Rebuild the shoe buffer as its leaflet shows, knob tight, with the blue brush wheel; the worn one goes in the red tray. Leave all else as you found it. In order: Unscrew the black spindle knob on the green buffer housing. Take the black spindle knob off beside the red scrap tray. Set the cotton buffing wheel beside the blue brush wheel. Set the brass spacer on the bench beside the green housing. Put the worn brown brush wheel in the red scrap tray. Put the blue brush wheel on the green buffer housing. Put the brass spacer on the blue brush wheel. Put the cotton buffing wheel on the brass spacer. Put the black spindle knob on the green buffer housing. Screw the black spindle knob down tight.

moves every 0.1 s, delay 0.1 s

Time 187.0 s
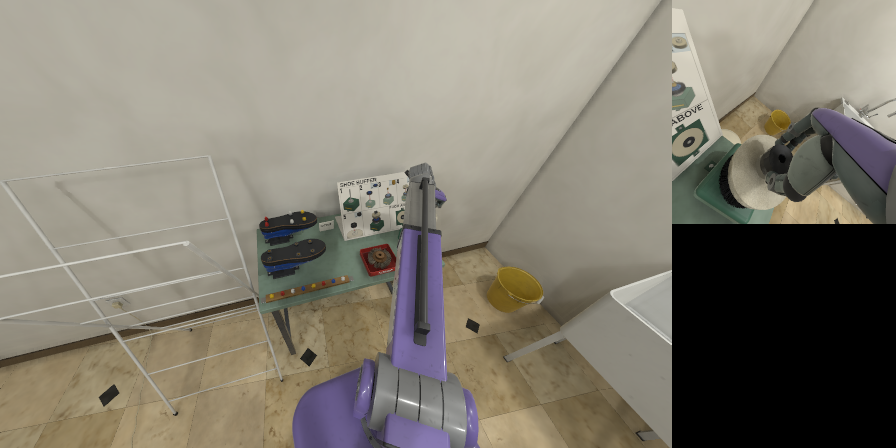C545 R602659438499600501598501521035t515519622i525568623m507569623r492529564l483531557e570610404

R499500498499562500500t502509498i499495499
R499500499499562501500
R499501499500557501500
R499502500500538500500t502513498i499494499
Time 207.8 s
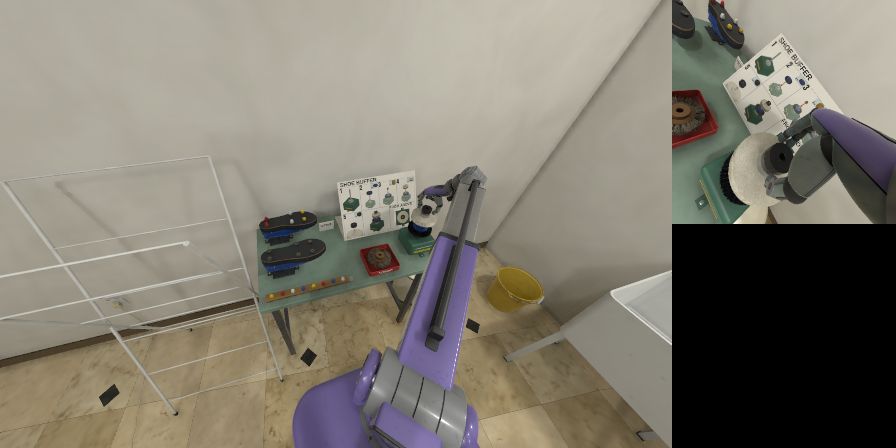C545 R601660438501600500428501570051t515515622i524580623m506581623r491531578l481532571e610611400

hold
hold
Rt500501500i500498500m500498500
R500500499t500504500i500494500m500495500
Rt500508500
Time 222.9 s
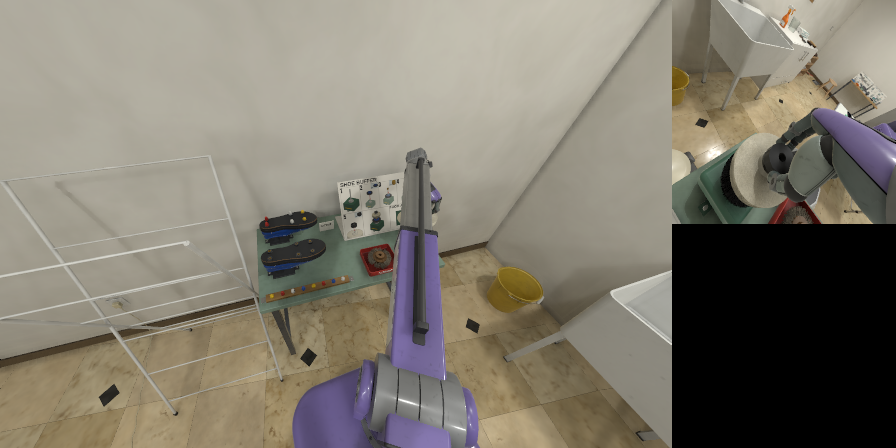C545 R601660438501600501558501419036t513520622i524571623m506571623r492529564l483531556e576611433

R500499500499497501500t501500500i500501500m500501500r500500499l499500500
R499498500499493501500t501499500i500501500m500501500l499500500
R499498500499480500500t501495500i500505500m500505500r500500501l500500501
R500499499500460500500t501494500i500509500m500509500r500501507l500500505
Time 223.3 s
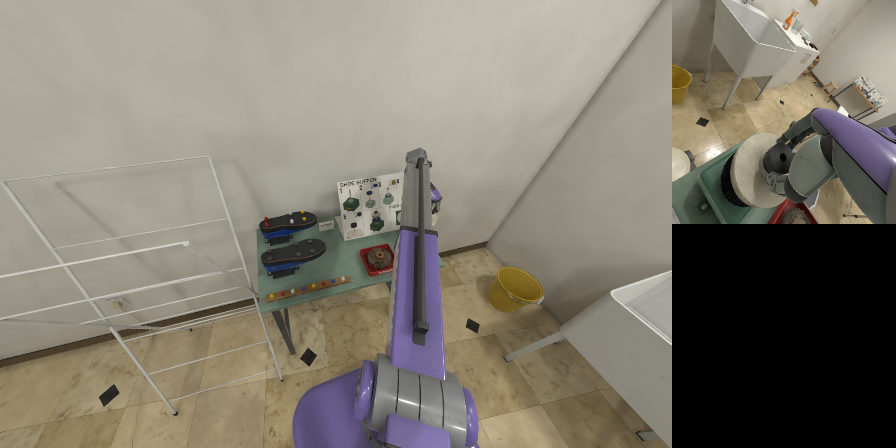C545 R601660438500600500560500420039t513519622i524572623m506573623r492529564l483531556e575611433

R500499499500445500500t501496500i500507500r499501506l500500509
R500499499500439500500t501500500i500503500m500503500r499502509l500501510
R500498499501438499500r499501507l500501508
R500499499501438499500
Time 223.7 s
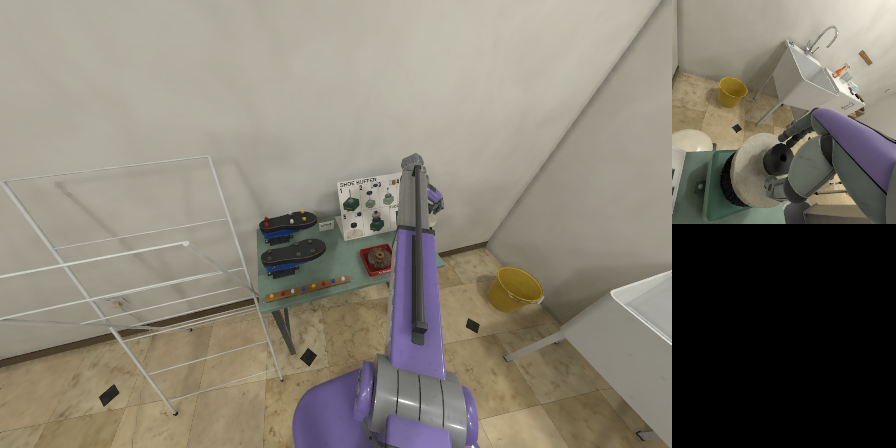C545 R601660438499600499593501463052t515514622i524580623m506581623r492530571l482531562e569611418

R499499499501438500500r500501502l500500504
R499499499501437500500r500501501l500501502
R500498499502438500500l500501502
R500498499502438500500
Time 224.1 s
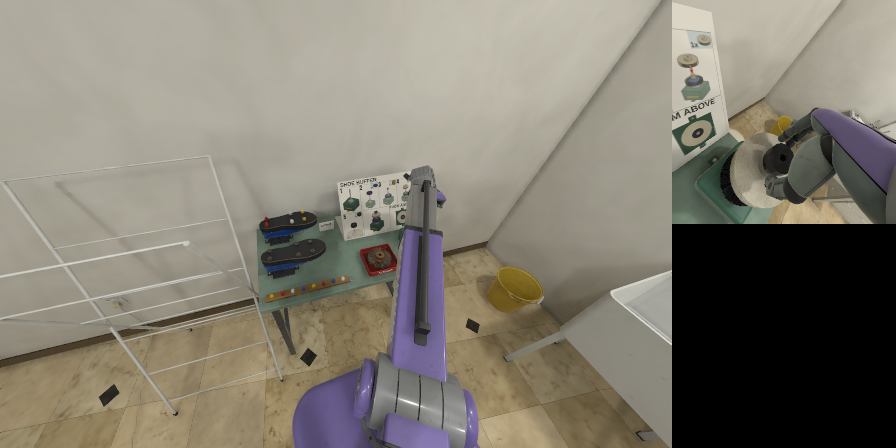C545 R601661438500600498585501553050t515515622i524580623m506580623r491531578l482532569e573612397

R500499499501438501500
R501499499501438501500l500500501
R501498499502438501500
R500498499501437502500
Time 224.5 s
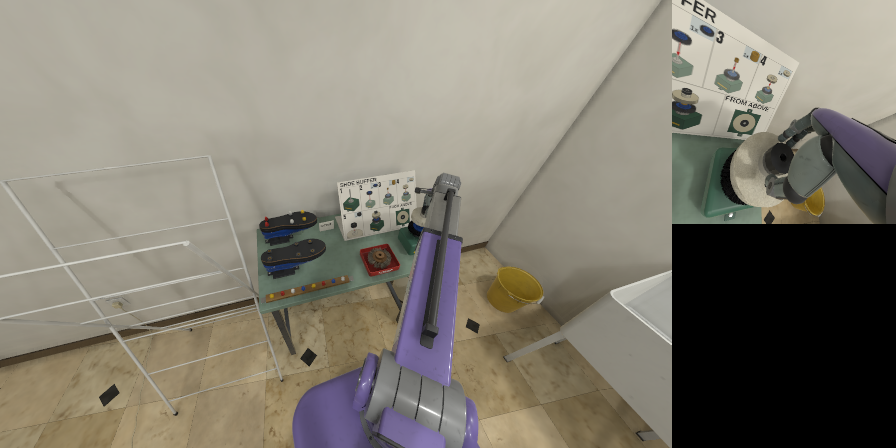C545 R601661438501600498518502598050t515515622i524580623m506580623r491532578l482532570e589612388

R500498500501449502500
R500498500501471502500
R500499499
hold
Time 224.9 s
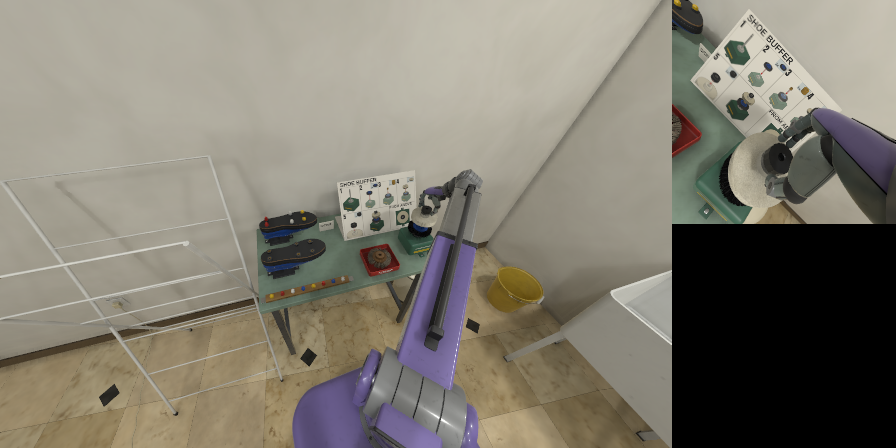C545 R601660438501600500455500589050t515515622i524580623m506580623r491532578l482532570e604611393

hold
Rt500501500i500502500m500498500
Rt500504500i500498500m500495500
R499500500500501500500t500508500i500495500m500492500
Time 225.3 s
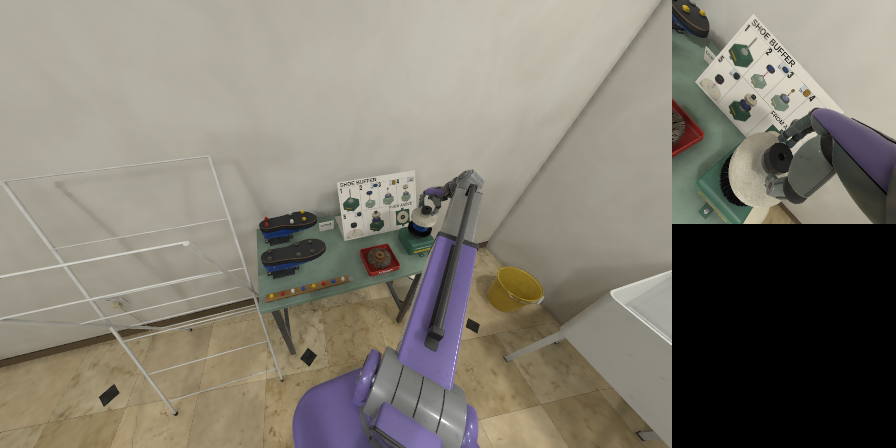C545 R601660438500600500453500589050t515515622i524581623m506579623r491532578l482532570e605612393

Rt500510500i500492500m500490500
R499499500500501500500t500504500i500493500m500495500
R499499500500502500500t500495500i500492500m500498500
R500499500500508500500t500505498i499494499m500495498
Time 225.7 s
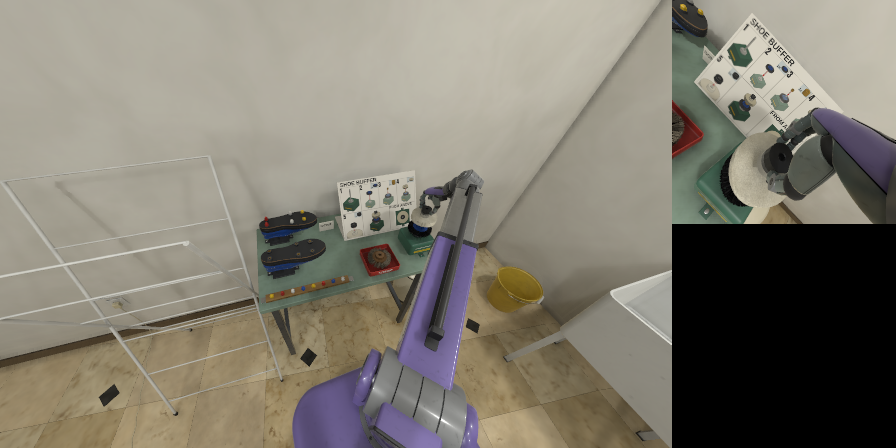C545 R601660438500600500455500589038t515519622i524573623m506572623r491532578l482532570e605612393

R500500499500518500500t502523493i499488497m500488496r500499496l501499498
R500499499500535500500t504537487i498481495m499481493l501499496
R500499499500551499500t505540483i497478494m499479491r500499496l502499496
R500499499500559499500m499478491r500499496l502500496
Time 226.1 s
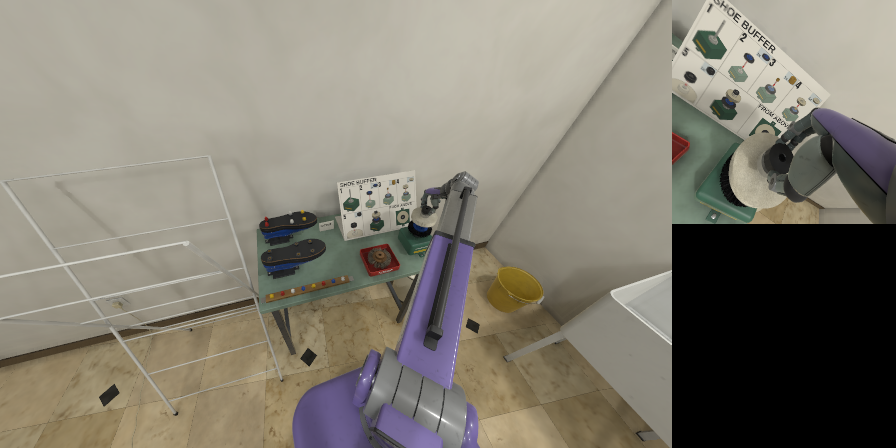C545 R601660438499600499485501599034t514521621i524569623m506570623r491531575l482531567e600612390

R500499499500562499500t506540483i497478494m499478491r500499496l502500496
R500499499500562499500t506539483r500499496l501499496
R500499499500561499500r500499496l501499496
R500499499500556498500r500499496l500499496
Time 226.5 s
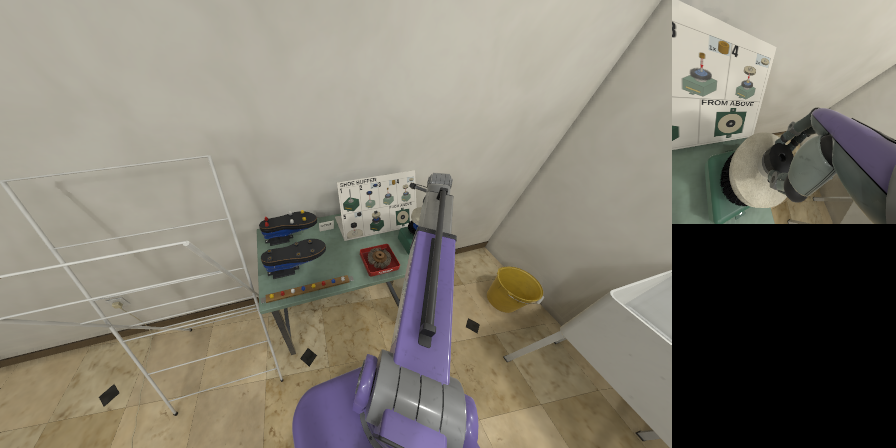C545 R601660438499600499562501578033t514521622i525569623m506570623r492530571l484531562e581612390

R500499499500548498500t506538484i496479494r500499496
R500499499500541499500t506537485m500479492r500499496l500500498
R500499499500536499500t507536485i496480494m500480492r500500496l500501499
R500499499499531500500t508535486r500500496l500501499
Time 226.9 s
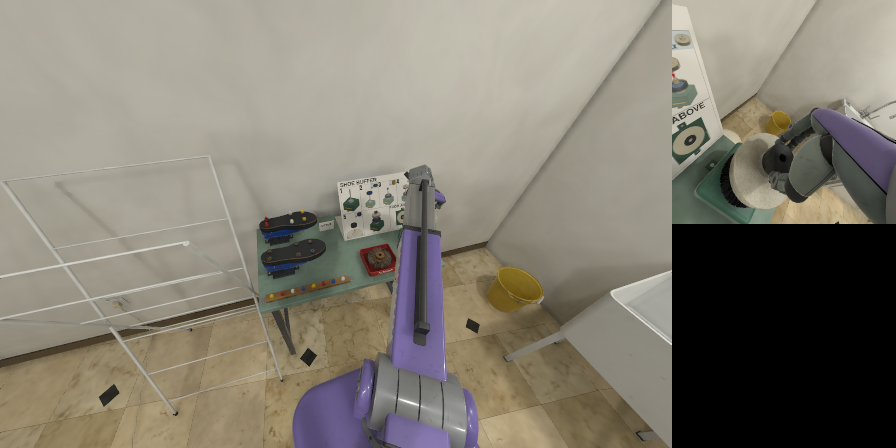C545 R601660438500600501596500527033t512521621i525568623m507570623r492528567l483530558e570612401

R500499499499528500500t510533487i496482495
R500499499499525500500m498480492r500500497
R499499498499522500500t512533488
R499499498499514500500t513532488
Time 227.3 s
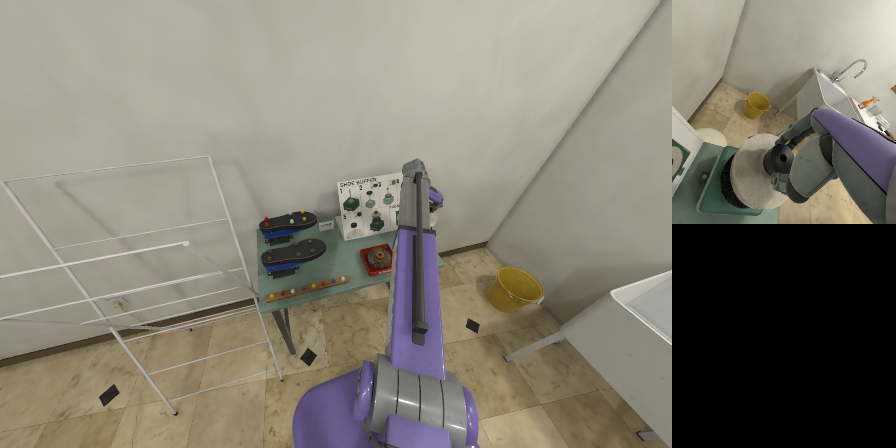C545 R602661438500600501600500491032t509522621i525568623m506570623r492529565l483531557e568612411

Rt514532488m499481492
Rt515532488
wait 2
R500498498t509517496i498491498m500490497r500500499
Rt499500500i499500500m501500500r500500501
R500497498t500499500i500501500m500501500r499500500
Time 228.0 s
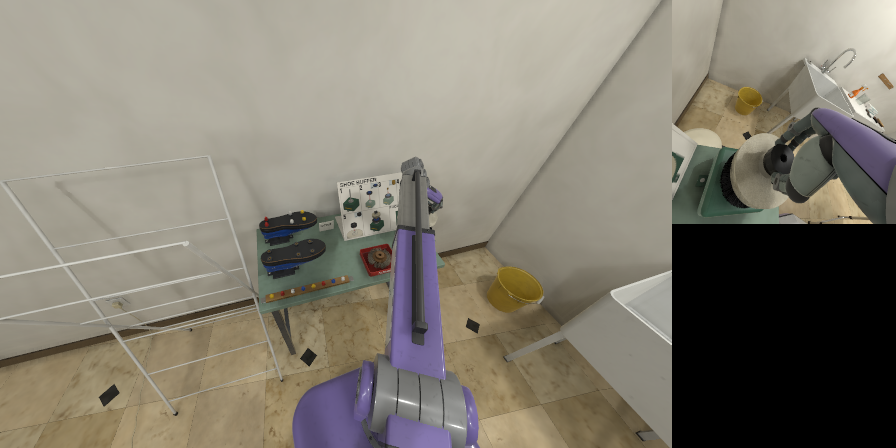C545 R601661438500600500599500484032t509522621i525568623m505570623r492529564l483531557e568612414

Rr500500499
Rt501500500i499500500m499500500r500500499
R500496499t501499500i499500500m500501500
R500488499t501496500i500504500m500505500r500500501
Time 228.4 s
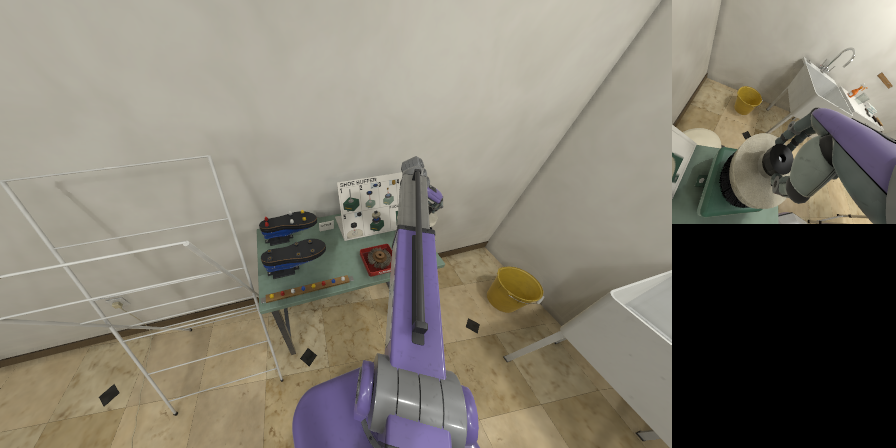C545 R601660438500600500598500483037t508519621i525571623m505572623r492529565l483531557e568611414

R499478498t504494500i499509500m501508500r500500503l500500502
R498468496500498500500t504493500i499512499m501510499r499502509l500500509
R497464493500495500500t504492501i499511500m501511500l500500506
R495469487500491500500t503492501i499510500m501511500r500501506l500501509
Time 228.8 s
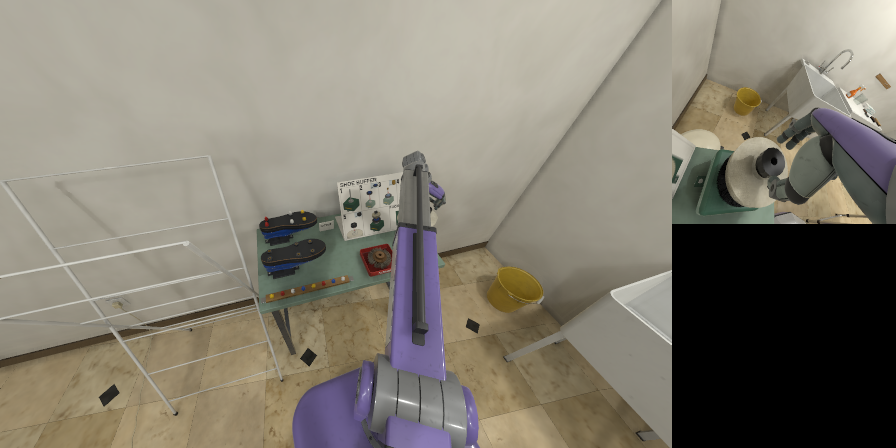C545 R601653437500600500599500483050t512514621i524579623m506579623r492529569l483531560e568605414

R493478481500487500500t502491500i500509499m500511500r500501503
R491484476500484500500t501491500i500509499m500509500r500501503l500501505
R490486473500481500500m500505500r500501502
R489486472501480500500l500501502
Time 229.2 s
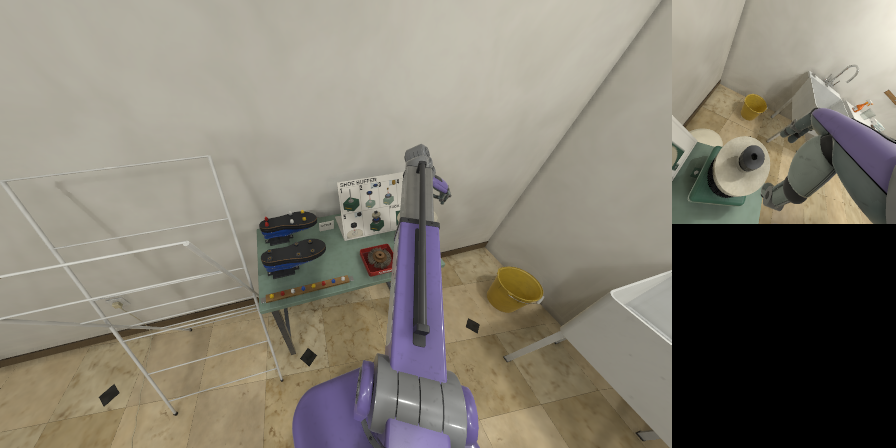C545 R599643431500600500600500499074t515503622i524592622m506593623r492531576l482531568e565597404

R489485471501480500500r500500501l500501502
R488485471500480500500
R488485471500480500500
R489487474500482500500
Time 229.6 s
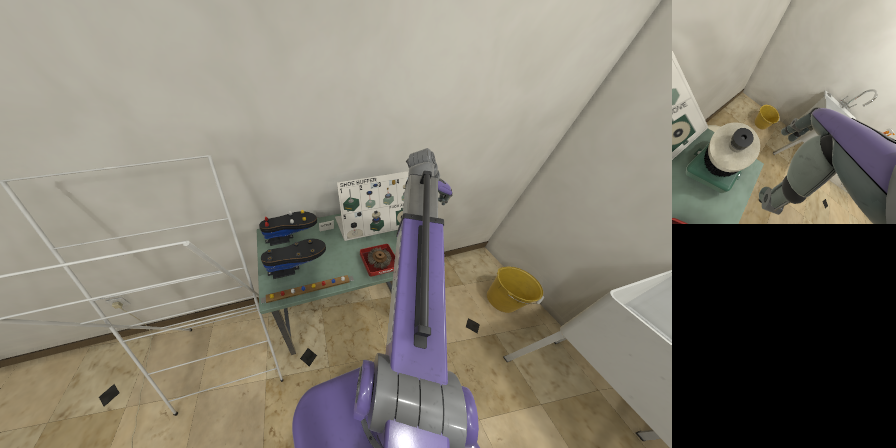C545 R594638420500600500597499526080t515500622i524595622m506595623r492531578l482532570e563593385

R491489477500484500500
R494492483500488501500
R496494488500492501500
R498496493500496500500
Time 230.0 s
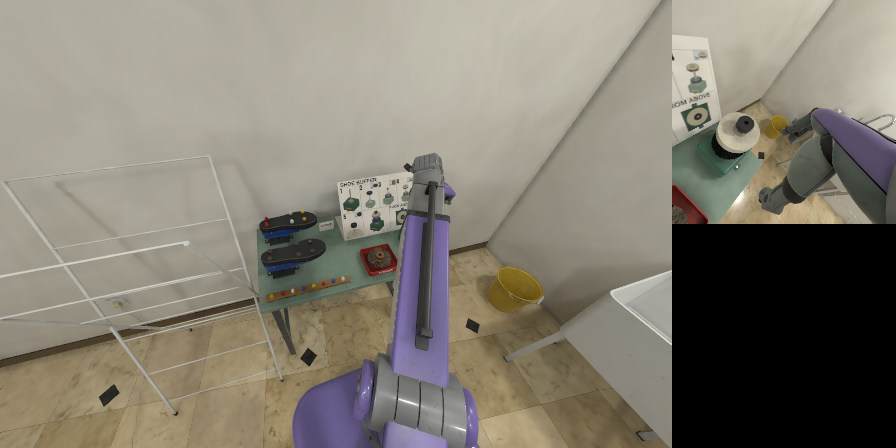C545 R591634412501600500589499545080t515500622i524595622m506595623r492531579l482532570e562590372

hold
hold
hold
hold
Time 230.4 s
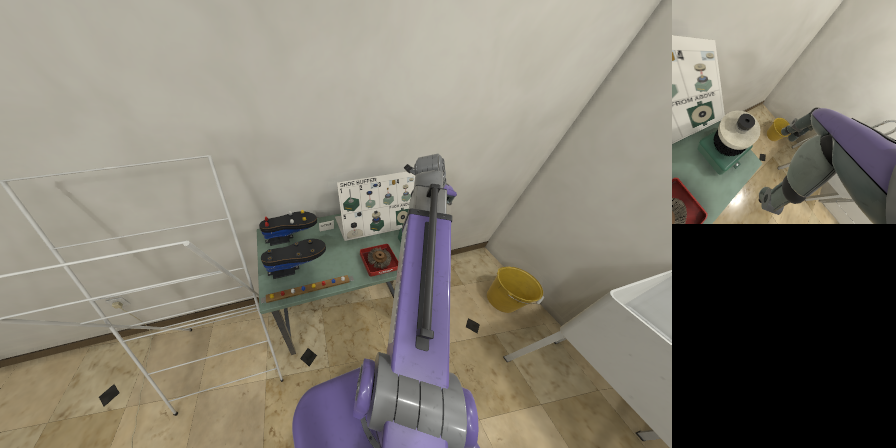C545 R590633410500600500587499550080t515500622i524595622m506595623r492531579l482532570e562590369

hold
hold
hold
hold
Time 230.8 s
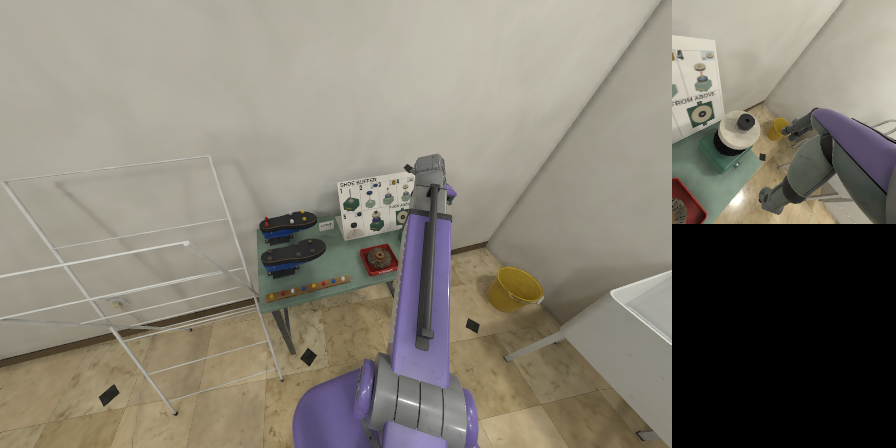C545 R590633410500600500587500550080t515500622i524595622m506595623r492531579l482532570e562590369

hold
hold
hold
hold
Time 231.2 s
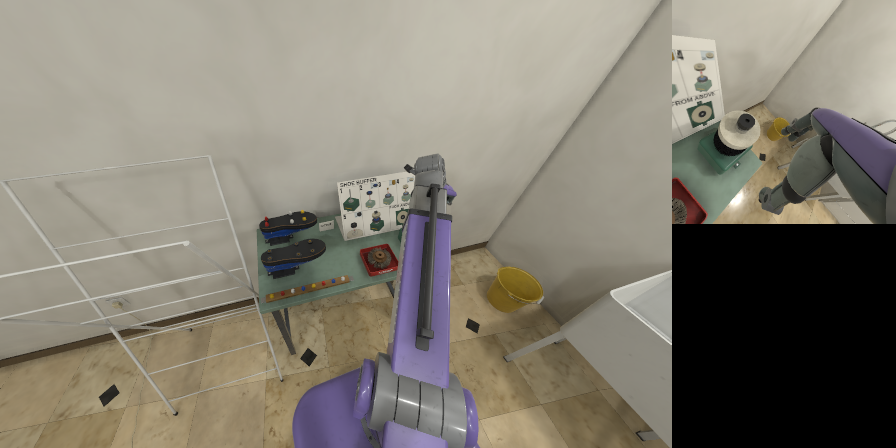C545 R590633410500600500587500550080t515500622i524595622m506595623r492531579l482532570e562590369

done
